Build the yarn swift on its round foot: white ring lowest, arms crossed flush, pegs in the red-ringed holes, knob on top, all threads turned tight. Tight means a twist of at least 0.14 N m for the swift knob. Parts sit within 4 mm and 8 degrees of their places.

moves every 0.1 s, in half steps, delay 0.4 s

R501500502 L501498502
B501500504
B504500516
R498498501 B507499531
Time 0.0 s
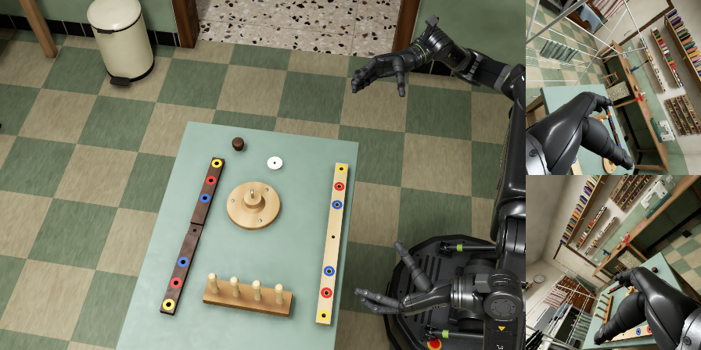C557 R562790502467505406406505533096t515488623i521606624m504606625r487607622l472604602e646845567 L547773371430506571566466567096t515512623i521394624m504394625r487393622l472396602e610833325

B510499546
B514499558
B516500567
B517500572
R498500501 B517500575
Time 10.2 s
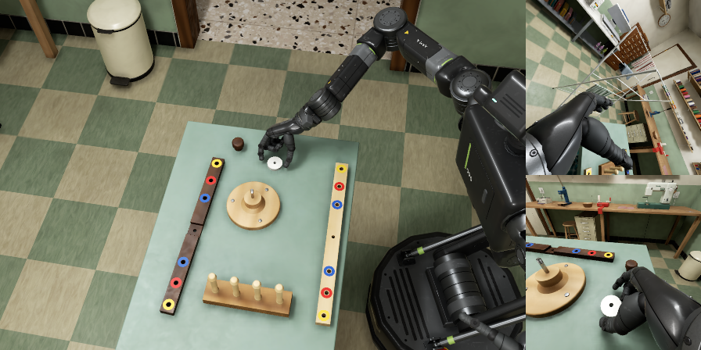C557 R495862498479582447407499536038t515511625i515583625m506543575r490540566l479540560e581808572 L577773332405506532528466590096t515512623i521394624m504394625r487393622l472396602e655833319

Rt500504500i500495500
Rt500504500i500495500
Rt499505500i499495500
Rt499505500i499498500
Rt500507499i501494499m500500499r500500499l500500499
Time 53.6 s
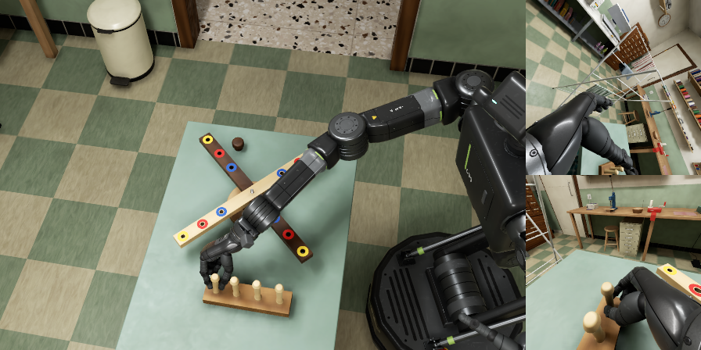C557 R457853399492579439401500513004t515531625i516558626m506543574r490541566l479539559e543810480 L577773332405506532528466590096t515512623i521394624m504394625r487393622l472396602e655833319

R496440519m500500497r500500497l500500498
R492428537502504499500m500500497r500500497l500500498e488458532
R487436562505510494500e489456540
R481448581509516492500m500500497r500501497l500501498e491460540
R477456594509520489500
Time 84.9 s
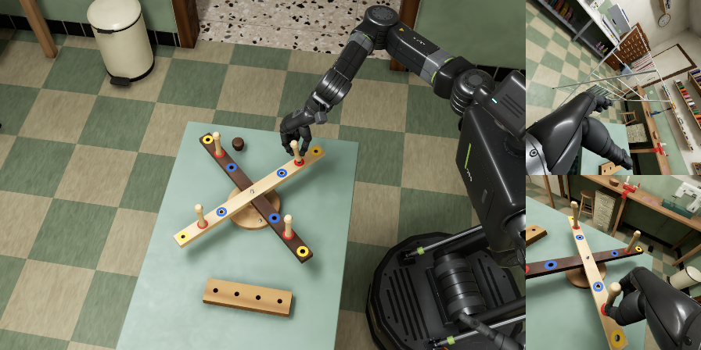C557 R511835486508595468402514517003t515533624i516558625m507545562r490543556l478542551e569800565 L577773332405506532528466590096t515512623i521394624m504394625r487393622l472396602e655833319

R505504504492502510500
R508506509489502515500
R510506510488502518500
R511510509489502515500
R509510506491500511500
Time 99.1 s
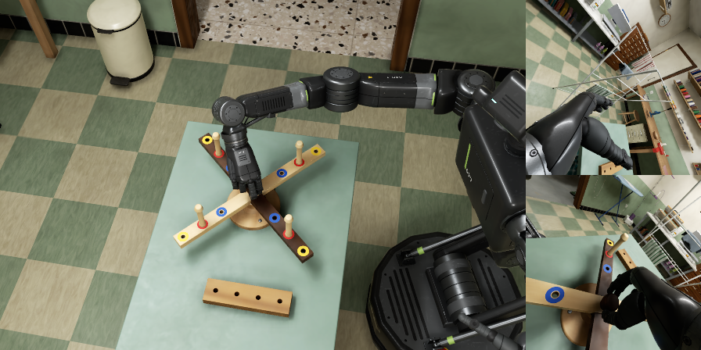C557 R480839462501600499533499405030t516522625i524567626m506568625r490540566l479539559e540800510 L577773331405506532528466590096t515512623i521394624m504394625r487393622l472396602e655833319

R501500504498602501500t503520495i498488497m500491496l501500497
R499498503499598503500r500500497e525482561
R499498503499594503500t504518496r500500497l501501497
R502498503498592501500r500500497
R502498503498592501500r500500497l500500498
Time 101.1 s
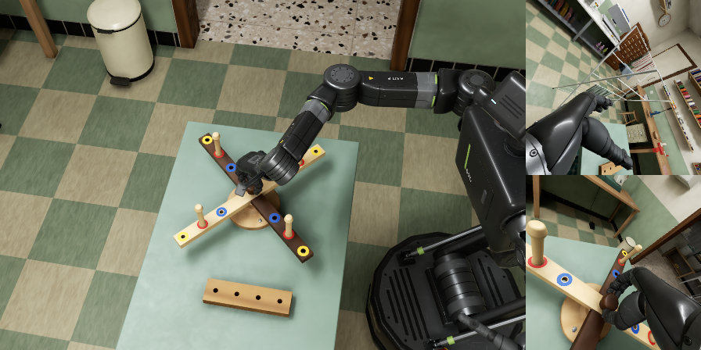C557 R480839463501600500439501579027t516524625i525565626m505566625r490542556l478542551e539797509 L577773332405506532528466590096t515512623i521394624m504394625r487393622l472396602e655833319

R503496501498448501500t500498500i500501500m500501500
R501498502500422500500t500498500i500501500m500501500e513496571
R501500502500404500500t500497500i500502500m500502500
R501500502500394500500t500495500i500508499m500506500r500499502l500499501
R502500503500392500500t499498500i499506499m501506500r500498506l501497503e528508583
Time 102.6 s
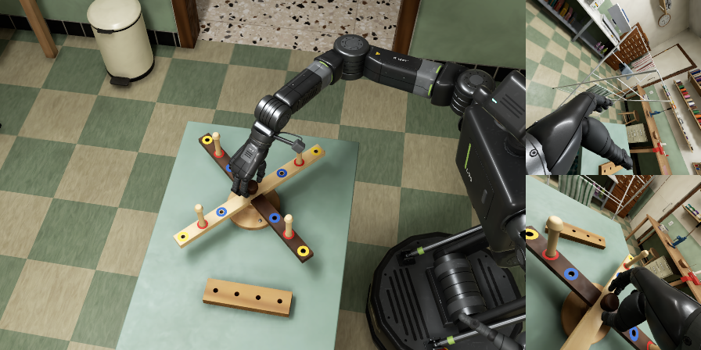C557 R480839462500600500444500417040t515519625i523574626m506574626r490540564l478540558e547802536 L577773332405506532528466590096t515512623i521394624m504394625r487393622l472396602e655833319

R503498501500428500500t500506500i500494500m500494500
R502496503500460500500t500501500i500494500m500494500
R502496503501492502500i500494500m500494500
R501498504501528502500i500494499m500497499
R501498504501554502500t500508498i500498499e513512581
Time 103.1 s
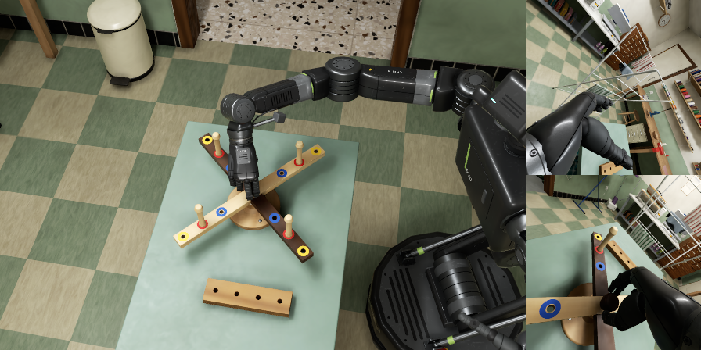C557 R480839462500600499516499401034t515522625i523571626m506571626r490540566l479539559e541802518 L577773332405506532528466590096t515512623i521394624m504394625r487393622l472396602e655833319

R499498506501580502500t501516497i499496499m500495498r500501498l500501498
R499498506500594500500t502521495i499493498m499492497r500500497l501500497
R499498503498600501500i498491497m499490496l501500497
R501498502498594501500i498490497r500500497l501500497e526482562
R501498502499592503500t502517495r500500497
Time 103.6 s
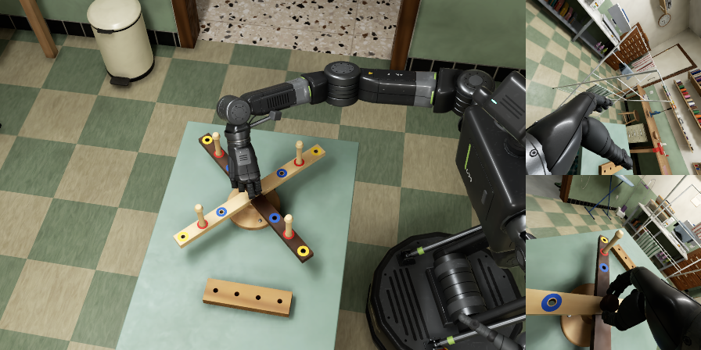C557 R480839462500600499515499401029t515522625i524565626m506567626r490540566l479539560e541802519 L577773331405506532528466590096t515512623i521394624m504394625r487393622l472396602e655833319

R499498503498590501500r500500497l500500498
R499496503498592501500r500500497l500500498e499488503
R499496503498596501500
R501496502500600500500r500501497l500501498
R501496502500606500500
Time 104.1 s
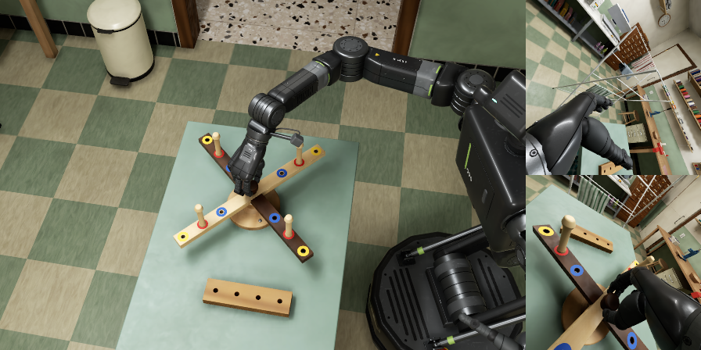C557 R480839462501600500437501423027t515525624i524566626m506567625r490540561l479539555e547800537 L577773332405506532528466590096t515512623i521394624m504394625r487393622l472396602e655833320

R502496503498608501500e473484426
R502496503498610501500t501517496r499501499l500501499
R502496503500606500500
R502496503502592499500
R504496502502572499500t501513497i499492498m500493498r500501499e489494428
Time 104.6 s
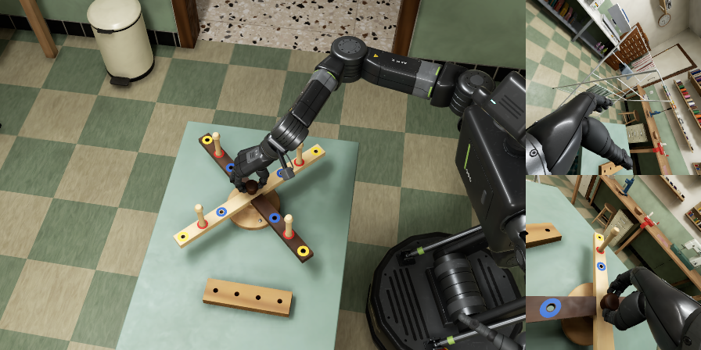C557 R480839463501600500400501498027t516525624i524566626m506567625r491541557l479540552e545797532 L577773332405506532528466590096t515512623i521394624m504394625r487393622l472396602e655833319

R504496502500538500500t500505499i500497499m500498499r501500500
R504494502500508500500t500499500i500501500m500501500
R502496503500474500500t500499500i500501500m500501500r500499500
R501496502500448500500t500498500i499502500m500502500
R501500502500420500500t500498500i500502500m500502500
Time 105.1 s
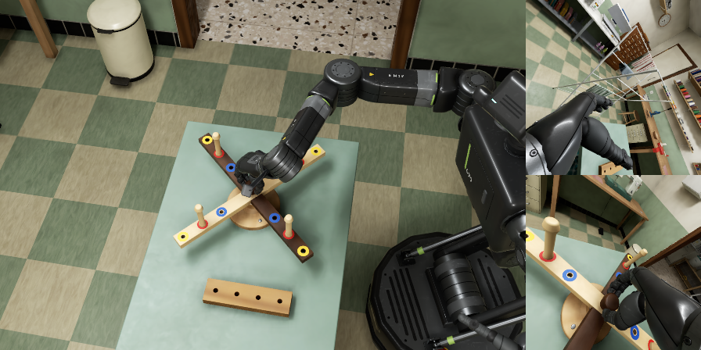C557 R480839463500600499433501575027t516524624i524566626m506567625r490542556l478541552e540795511 L577773331405506532528466590096t515512623i521394624m504394625r487393622l472396602e655833320

R501500502500402500500t500495500i500506500m500505500r500500502l500499501
R501500502500394500500t499497500r500500504e526504589
R501498502500390500500r500499503l500499505
R503498501500392500500r500499506
R501498502498394501500e524508552
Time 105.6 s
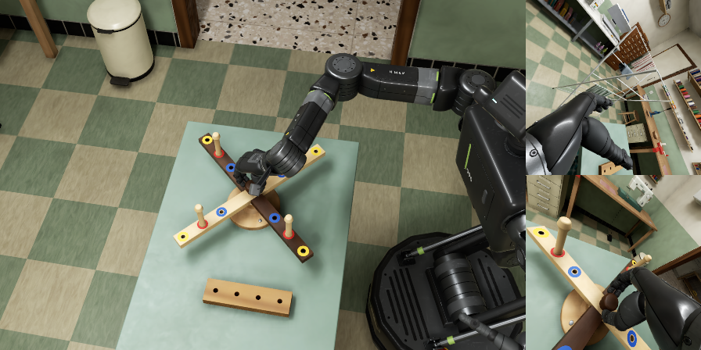C557 R480839463500600500415501553032t516522624i524569626m506569626r490541557l478541551e541795518 L577773332405506532528466590096t515512623i521394624m504394625r487393622l472396602e655833319

R501500502497400499500t500501500l500500502
R499498503497406499500r500500502l500500502
R501500502499408498500
R501498502499408498500r500500502
R501498502498408501500l501499502
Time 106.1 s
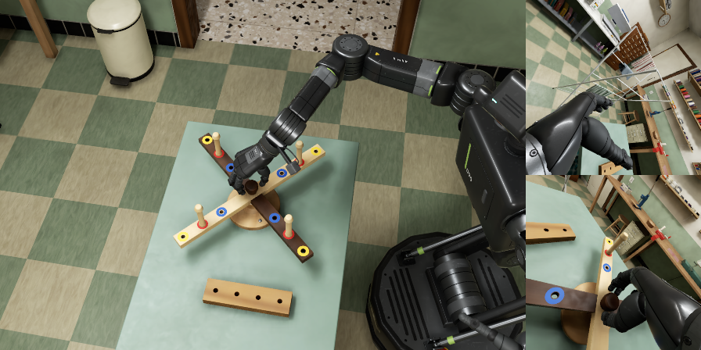C557 R480839462501600501408501462040t515519624i524574626m506574626r490540563l478540556e547797537 L577773332405506532528466590096t515512623i521394624m504394625r487393622l472396602e655833320

R501500502498402501500
R501498502500402500500t500503500i500496500m501496500
R503498501500412500500t500505500i500493500m501494500
R503498501500428500500
R501498502502460499500t499500500i500493500m500494500
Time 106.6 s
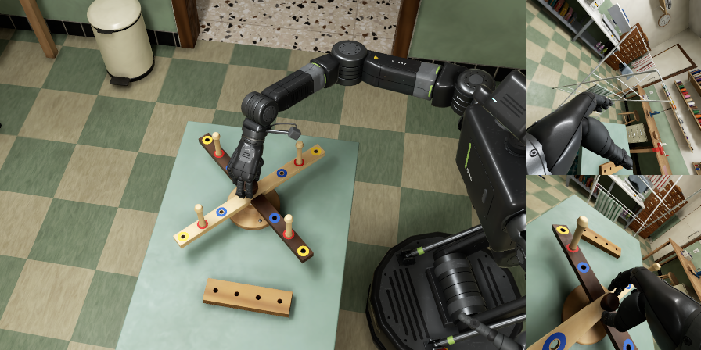C557 R480839463500600500466500406039t515520624i524574626m506574626r490540566l478540559e546802533 L577773332405506532528466590096t515512623i521394624m504394625r487393622l472396602e655833320

R501496502503492501500i500493500m500499500
R501498504501528502500i500493499e507504551
R501498504501554502500t500509498i499497498m500497498r500501499l500500499
R500500507501580502500t502515497i498495498m499493498r500500497l500500497
R498498504499594503500t503520495i498492497m499490496l501500497
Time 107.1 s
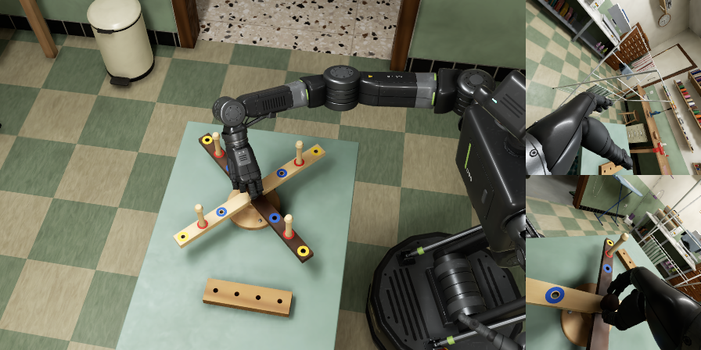C557 R480839462501600499532499405031t516522625i524567626m507568626r490540566l479539560e540799510 L577773331405506532528466590096t515512623i521394624m504394625r487393622l472396602e655833320

R499498503498598501500i498490498r500500497
R499498503498596501500t502517496i498490497r500500497l501501497e523480562
R499498503498592501500
R501498504498592501500m500491497r500500497l500500498
R501496504498592501500r499500497l500500498
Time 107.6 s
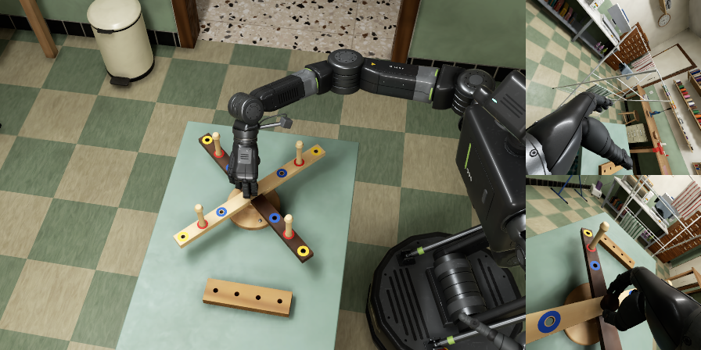C557 R480839462500600500482501402028t515524624i524566626m506567626r491540564l479539557e544802529 L577773332405506532528466590096t515512623i521394624m504394625r487393622l472396602e655833320

R501496504499598503500
R502496503501602502500r500501497l500501498
R502496503500606500500
R501496502500606500500
R502496503501608502500t501516496r499501499l500501499
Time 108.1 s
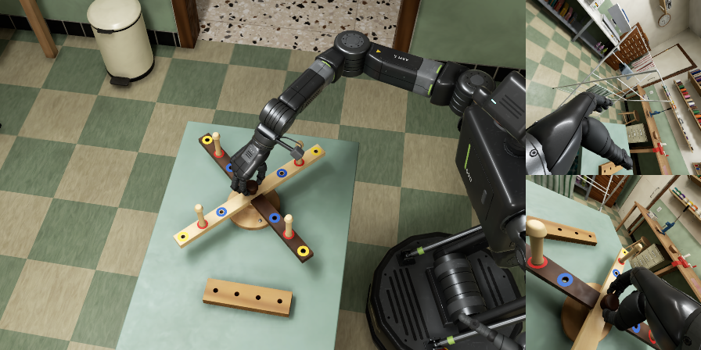C557 R480839462501600499415501447027t516524624i524566626m506567625r491540560l479539554e548796538 L577773331405506532528466590096t515512623i521394624m504394625r487393622l472396602e655833319

R502496503501606502500
R502496503500592500500e482494410
R504496502500574500500r500502499l500501499
R504496502500542500500
R504496502
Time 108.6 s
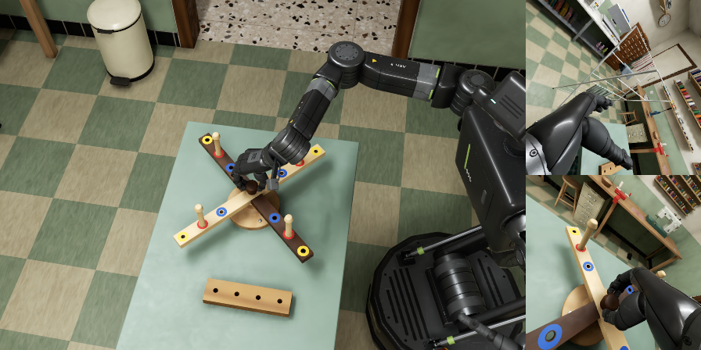C557 R480839463500600499407501536027t516524624i524566626m506567626r490541557l479541552e542794524 L577773332405506532528466590096t515512623i521394624m504394625r487393622l472396602e655833319

hold
hold
Rt500512497i499492498m500493497
R503496501502492499500t500504499i500497499m500498499
R503496501500470500500t500499500i500501500m500501500
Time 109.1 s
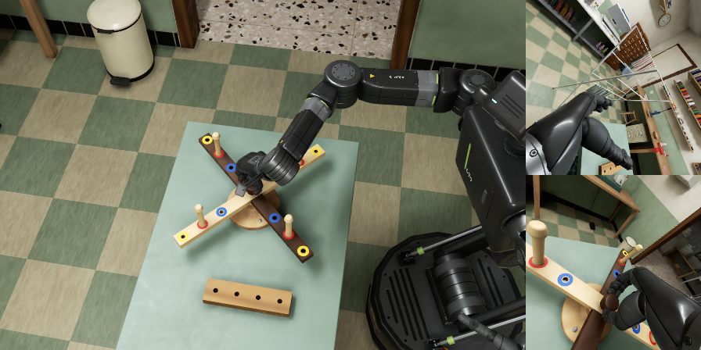C557 R480839463500600499439501579027t516524624i524566626m506567626r490543556l478542551e540794509 L577773332405506532528466590096t515512623i521394624m504394625r487393622l472396602e655833320

R503496501500446500500t500499500i500501500m500501500
R501496502500420500500t500498500i499501500m500502500
R501498502500402500500t500497500i500502500m500502500e520498588
R501500502500394500500t500495500i500506500m500506500r500499501l500499501
R502500503500392500500t499497500m500505500r500499502
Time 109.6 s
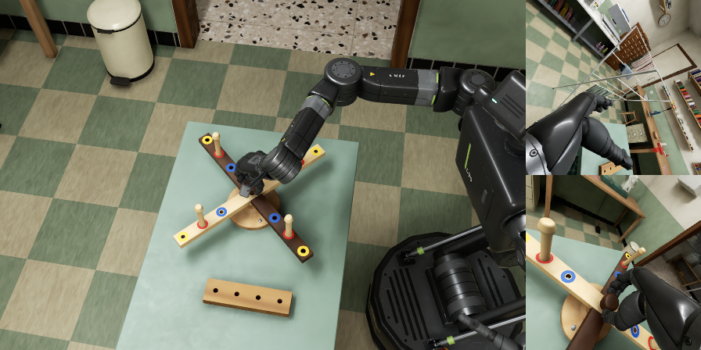C557 R480839463500600500429500570030t516523624i524568626m506568626r490543556l478542551e540794511 L577773331405506532528466590096t515512623i521394624m504394625r487393622l472396602e655833320

R501498502499392498500t499499500r500498506l501498505
R501500502499394498500r500499504l500499503e524506552
R501500502497400499500l501498506
R499496503498406501500m500499499r500498503
R499498503498410501500r500498503l501499504
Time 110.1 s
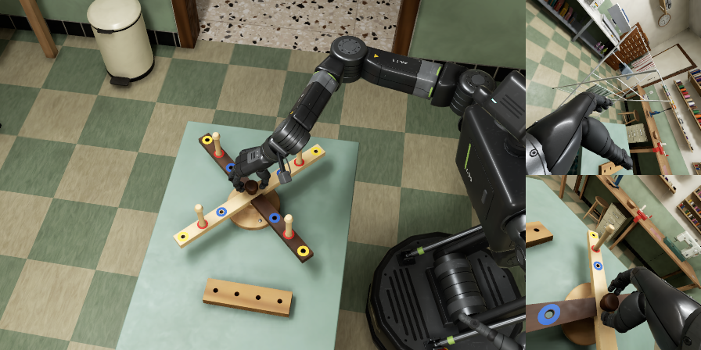C557 R480839463500600501401500489040t516519624i524573626m506574626r490542557l478541552e545795531 L577773332405506532528466590096t515512623i521394624m504394625r487393622l472396602e655833319

R501500502497410499500r500499503
R501500502499408498500
R501500502500402500500r500501501
R503498501500400500500t500503500i500496499m500498500r500501502
R503498501500412500500t500505500i500493499m500496500
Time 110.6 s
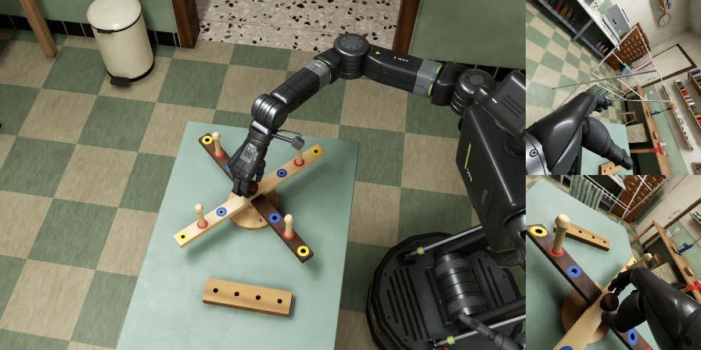C557 R480839463500600500444500417040t515519624i524574626m506573625r490539564l479539559e547799538 L577773332405506532528466590096t515512623i521394624m504394625r487393622l472396602e655833320

R503496501500428500500i500494500
R501498502501460502500t499504500i500496500m500496500
R501498502501492502500t499499500i500496500m500496500
R501498504503528501500i500495500m500496501e508502546
R499498506501556502500m500496500
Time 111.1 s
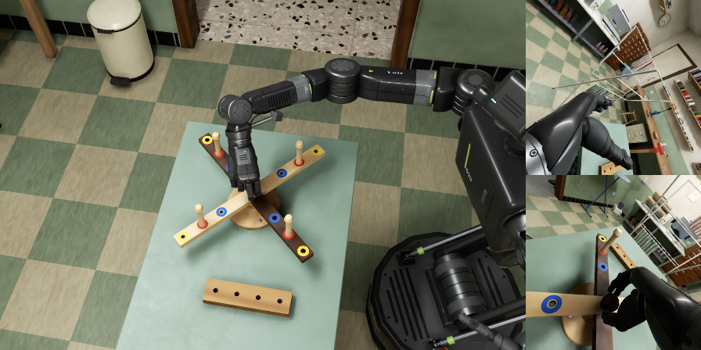C557 R480839462500600499522499402033t516522624i524569625m506571625r490540566l479539559e541801518 L577773332405506532528466590096t515512623i521394624m504394625r487393622l472396602e655833319

R499498506501580502500t500506499i499499499m500499499
R499500506500596500500t501512498i498496498m500497498r500500498l500501498e531502600
R501500504498598501500t501518496i498493497m500493497r500500497l501500497
R499498503498594504500i499491498l501500497
R499496503499592503500m499491497r500500497l501500497
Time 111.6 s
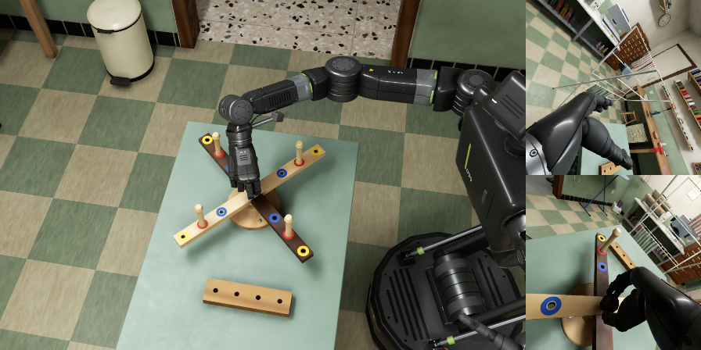C557 R480839462500600500507500400030t515521625i525565626m506567626r490540566l479539559e541800519 L577773332405506532528466590096t515512623i521394624m504394625r487393622l472396602e655833319

R499496503498592501500r500500497
R499498503498590501500r500500497l500500498
R501498504498594501500t502515496m500492497r500500497l500500498
R499496503498598501500
R499496503498602501500i498491497r500501497l500501498
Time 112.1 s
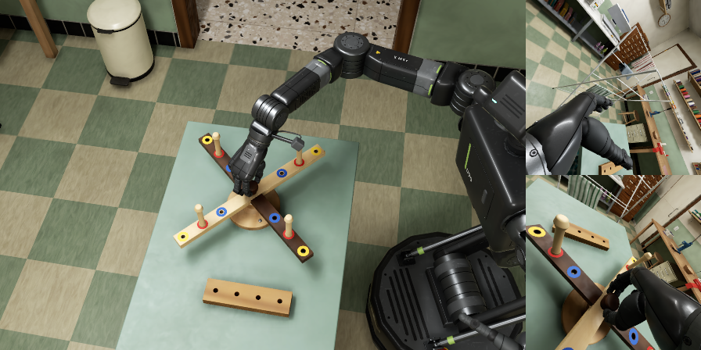C557 R480839462501600500430501428027t514525624i525566625m506567625r490540562l479539556e547798538 L577773332405506532528466590096t515512623i521394624m504394625r487393622l472396602e655833319

R501496502500606500500
R502496503500610500500e472488415
R502496503500606500500r499501499l500501499
R502496503501594502500
R502496503500574500500t500512497i498493498m500494498e487498426
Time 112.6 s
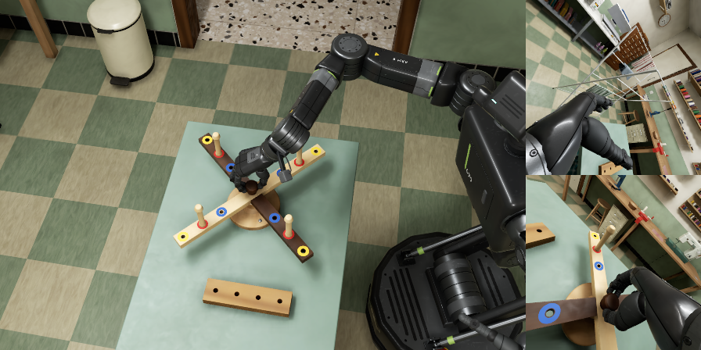C557 R480839463500600499400500507027t515525624i525566625m506567625r491540558l479540553e545794532 L577773332405506532528466590096t515512623i521394624m504394625r487393622l472396602e655833319

R504496502500544500500t500505499i499497499m500498499r501500500
R504496502500512500500t501500500i500501500m500501500l500499501
R504496502500478500500t500499500i500501500m500501500
R502496503500450500500t500498500i500501500m500501500
R501498502500422500500t500497500i500502500m500502500
